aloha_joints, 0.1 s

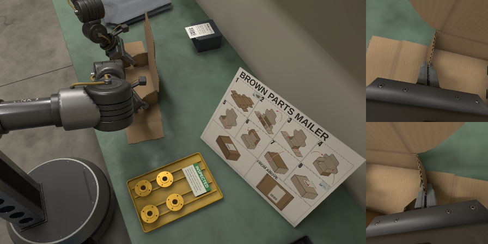R joints 84 14 -117 100 -51 -40 -21, 562 -77 28, 51 12 -85, 20 -98 -1, 2. L joints 86 24 -118 103 -45 -39 -30, 587 152 41, 54 -9 -84, -17 -98 0, 3. Torso joints 814. Base. Camera 435 -743 899, 22 51 -83, 92 -39 0
[1.508, 0.424, -2.065, 1.790, -0.792, -0.682, -0.525, 0.02, 1.473, 0.237, -2.048, 1.749, -0.885, -0.702, -0.369, 0.02, 0.814, 0.000, 0.000, 0.000]

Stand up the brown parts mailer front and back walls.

[1.507, 0.425, -2.065, 1.787, -0.786, -0.680, -0.531, 0.00, 1.468, 0.223, -2.053, 1.734, -0.895, -0.696, -0.370, 0.15, 0.814, 0.000, 0.000, 0.000]
